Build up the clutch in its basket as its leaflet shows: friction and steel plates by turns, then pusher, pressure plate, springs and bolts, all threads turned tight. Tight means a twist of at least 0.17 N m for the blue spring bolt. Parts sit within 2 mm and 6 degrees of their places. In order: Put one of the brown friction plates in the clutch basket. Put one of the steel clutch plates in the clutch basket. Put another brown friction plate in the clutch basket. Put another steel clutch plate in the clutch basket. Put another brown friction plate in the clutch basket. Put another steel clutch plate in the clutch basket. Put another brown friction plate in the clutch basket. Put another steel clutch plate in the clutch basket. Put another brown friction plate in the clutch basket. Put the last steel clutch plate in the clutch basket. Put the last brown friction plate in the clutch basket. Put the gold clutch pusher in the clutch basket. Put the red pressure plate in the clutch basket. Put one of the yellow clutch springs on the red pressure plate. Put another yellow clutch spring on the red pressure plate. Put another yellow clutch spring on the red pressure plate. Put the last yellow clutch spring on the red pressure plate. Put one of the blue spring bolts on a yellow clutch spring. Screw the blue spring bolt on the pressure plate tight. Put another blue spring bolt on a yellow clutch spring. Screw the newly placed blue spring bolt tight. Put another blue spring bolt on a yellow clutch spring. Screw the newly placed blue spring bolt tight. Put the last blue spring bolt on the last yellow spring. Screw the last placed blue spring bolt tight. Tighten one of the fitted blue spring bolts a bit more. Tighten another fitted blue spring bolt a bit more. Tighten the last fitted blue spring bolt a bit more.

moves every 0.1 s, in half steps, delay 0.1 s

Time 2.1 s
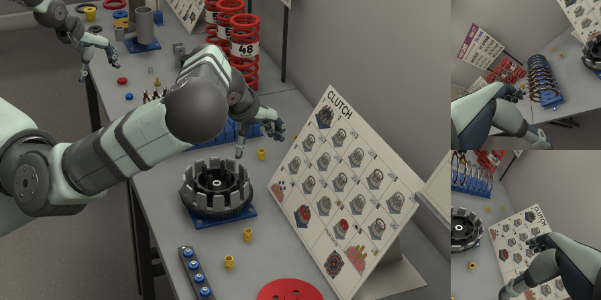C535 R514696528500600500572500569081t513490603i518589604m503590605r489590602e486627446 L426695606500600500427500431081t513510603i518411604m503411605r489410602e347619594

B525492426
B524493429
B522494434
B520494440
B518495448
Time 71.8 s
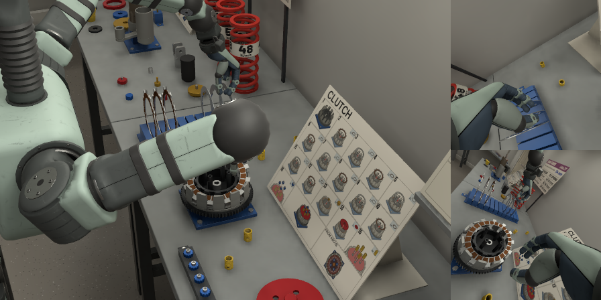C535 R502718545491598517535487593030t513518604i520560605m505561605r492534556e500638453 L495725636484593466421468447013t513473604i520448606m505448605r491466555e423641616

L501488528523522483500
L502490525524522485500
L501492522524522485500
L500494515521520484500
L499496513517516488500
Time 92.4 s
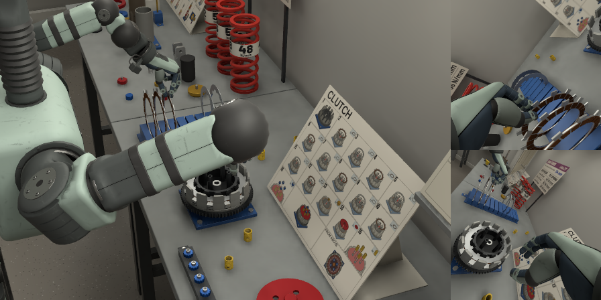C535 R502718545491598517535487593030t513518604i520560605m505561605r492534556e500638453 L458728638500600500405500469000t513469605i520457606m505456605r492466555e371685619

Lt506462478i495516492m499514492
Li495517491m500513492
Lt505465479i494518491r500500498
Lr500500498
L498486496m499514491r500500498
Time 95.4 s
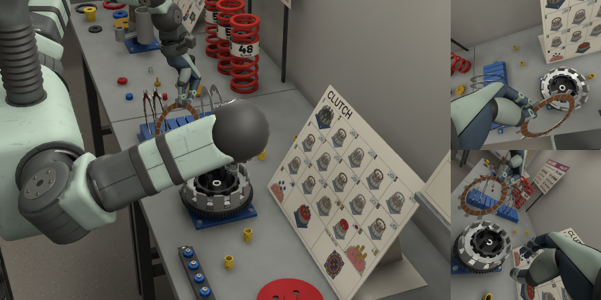C535 R502718545491598517535487593030t513518604i520560605m505561605r492534556e500638453 L471710593480577439443440443000t513466605i520457606m506456604r492464547e403642621

L522532486476478515500
L522532486478478514500
L520530487478478514500
L519528489477478517500
L518526492477478517500t506465479i495518491
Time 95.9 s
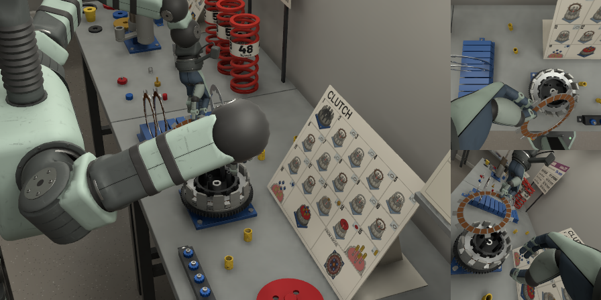C535 R502718545491598517535487593030t513518604i520560605m505561605r492534556e500638453 L479719589486555418468419451000t513466605i520457606m506456604r492464547e415646621

L518526492478478514500
L521528493478478514500
L521528493476478515500
L521528493476478515500
L521528493478480514500
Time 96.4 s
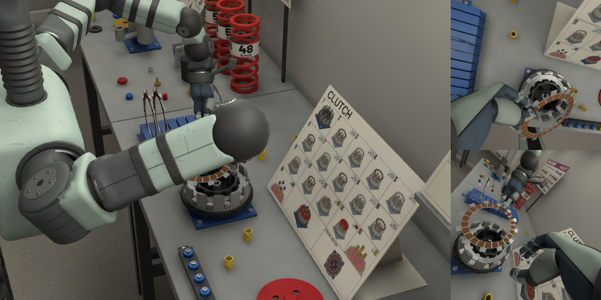C535 R502718546491598517535487593030t513518604i520560605m505561605r492534556e500638453 L485726587496536407488407465000t513466605i520457606m506456604r492464547e421652621

L517522495481484512500
L511516495487488510500
L505508496493492505500
hold
L499498498
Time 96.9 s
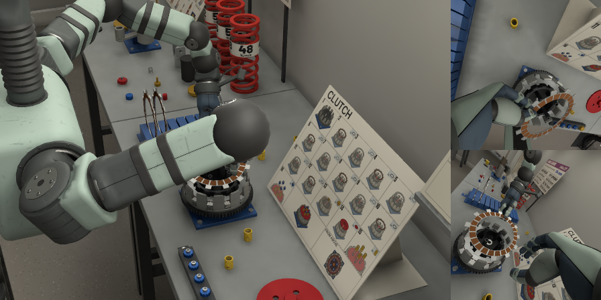C535 R502718546491598517535487593030t513518604i520560605m505561605r492534556e500638453 L489731586505523403500403477000t513466605i520456606m506456604r492464547e426658620

hold
hold
L497510499500498500500
L497526499497496499500
L498534501
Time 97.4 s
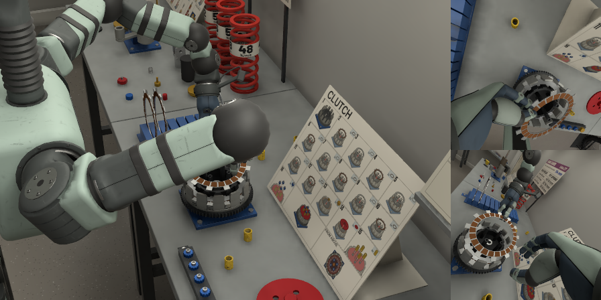C535 R502718545491598517535487593030t513518604i520560605m505561605r492534556e500638453 L489733586506523403500403477000t513466605i520456606m506456604r492464547e426659620

L498532501
L499520498
hold
L498498496
hold
Lt504470483i496515493m498513492
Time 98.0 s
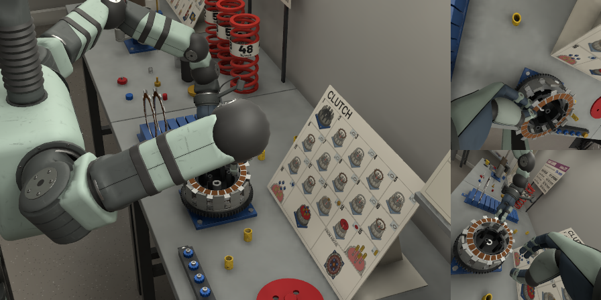C535 R502718545491598517535487593030t513518604i520560605m505561605r492534556e500638453 L489738587507522403500403478000t513466605i520456606m506456604r492464547e427663620

Lt501486495i499507498m499505498
L498498501501500502500t500501500i499500500m501500500
L498498505i499500500m501500500
L498498512i499499500m500499500
L497498519t500499499i500497500
L495496524t500500499i500496500m500497499
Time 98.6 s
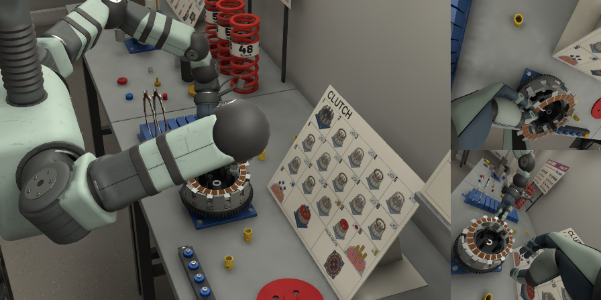C535 R502718545491598517535487593030t513518604i520560605m505561605r492534556e500638453 L489738588507522403501403478001t513469605i520456606m506455605r492464547e427662620

L496490532t500505500i500490500m500494500r500501502
L497484538m500493500r500501504
L496484532505504496500i501491500m499496501r500502505
L499484522512510493500i501498499r500501505
L501480522517516488500r500501504
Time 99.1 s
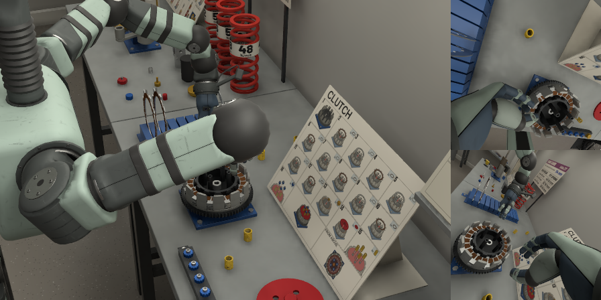C535 R502718546491598517535487593030t513518604i520560605m505561605r492534556e500638453 L488736598506524403500403476012t513473605i520448606m506449604r492466551e428660620

L503478527522520486500r500500503
L503476532526522484500
L502476534525524483500
L501478532523524483500
L501478532526522484500
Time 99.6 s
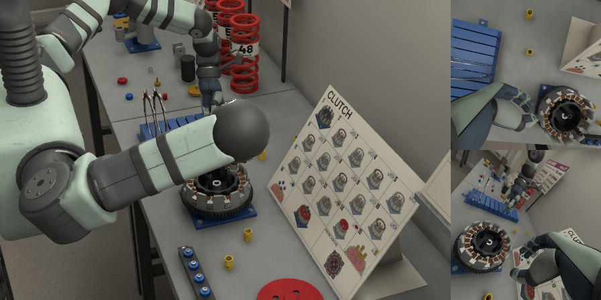C535 R502718545491598517535487593030t513518604i520560605m505561605r492534556e500638453 L489731606493543410480411459012t513473605i520448605m505449605r492466555e429652617

L502480530526522484500
L502482530525524483500
L502482530525524483500
L500482530524522485500
L500482530524522485500
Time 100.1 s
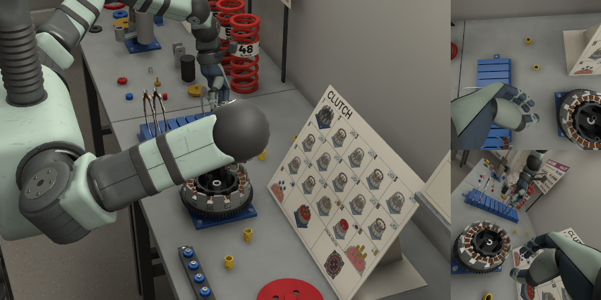C535 R502718545491598517535487593030t513518604i520560605m505561605r492534556e500638453 L489727616483565426456428446012t513473605i520448605m505449605r492466555e427644616

L500484530525522483500
L500486530525522483500e480492504
L500486530526522484500e483496505
L499486529524524485500e482494503
L499486527523524483500
